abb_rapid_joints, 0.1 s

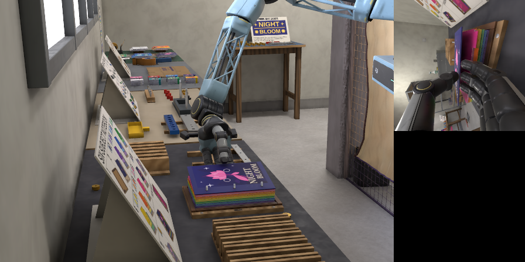R joints 21 70 27 98 49 58 28, 638 250 81, -24 92 -31, 6 -30 -95, 3, tips 0 -13 174, 30 12 178, 0 13 178, -30 13 178. Torso joints 588. Camera 561 1594 526, 11 -96 -26, -99 -10 -2
MoveAbsJ [21.4,70.2,27.0,98.2,49.1,58.2,28.5], vmax, fine, tool0;
g_MoveTo 2.7;
Set_thumb [0.0,-13.4,174.4];
Set_index [30.3,12.1,177.8];
Set_middle [0.0,12.7,178.0];
Set_ring [-30.3,12.8,177.8];
Set_torso [588.3];

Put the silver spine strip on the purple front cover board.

MoveAbsJ [22.3,69.9,26.3,97.5,48.1,59.8,28.9], vmax, fine, tool0;
Set_thumb [0.0,-13.2,174.5];
Set_index [30.3,12.1,177.0];
Set_middle [0.0,12.7,177.9];
Set_ring [-30.3,12.1,177.7];
